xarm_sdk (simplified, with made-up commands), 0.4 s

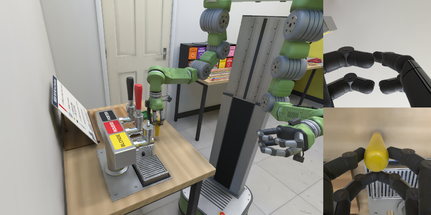R 449 -235 108, 0 0 -100, 29 96 0, 24, tips 18 -21 146, 18 19 145, -18 5 142, -18 -5 143. L 522 282 292, 92 -36 -16, 40 85 35, 0, tips 0 0 147, 18 -11 108, -18 -11 108, -18 11 108. Base. Camera 1010 352 605, -64 -62 -45, -71 70 4
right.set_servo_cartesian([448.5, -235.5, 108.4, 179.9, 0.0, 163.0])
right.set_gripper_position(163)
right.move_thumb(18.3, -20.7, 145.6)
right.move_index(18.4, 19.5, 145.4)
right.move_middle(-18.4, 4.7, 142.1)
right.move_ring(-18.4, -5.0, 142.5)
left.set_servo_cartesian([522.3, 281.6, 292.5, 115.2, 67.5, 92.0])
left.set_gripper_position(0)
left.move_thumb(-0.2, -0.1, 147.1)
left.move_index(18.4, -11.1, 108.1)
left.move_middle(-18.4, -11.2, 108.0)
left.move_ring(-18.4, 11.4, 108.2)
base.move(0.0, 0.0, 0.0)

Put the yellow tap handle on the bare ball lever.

right.set_servo_cartesian([448.7, -235.3, 144.3, 179.9, 0.1, 163.0])
right.set_gripper_position(64)
right.move_thumb(18.3, 6.0, 133.8)
right.move_index(18.4, -18.5, 125.5)
right.move_middle(-18.4, -24.1, 124.2)
right.move_ring(-18.4, 23.9, 124.6)
left.set_servo_cartesian([521.9, 281.7, 292.7, 115.2, 67.5, 92.0])
left.move_index(18.4, -11.7, 108.7)
left.move_middle(-18.4, -11.8, 107.8)
left.move_ring(-18.4, 11.4, 108.7)
base.move(0.0, 0.1, 0.0)
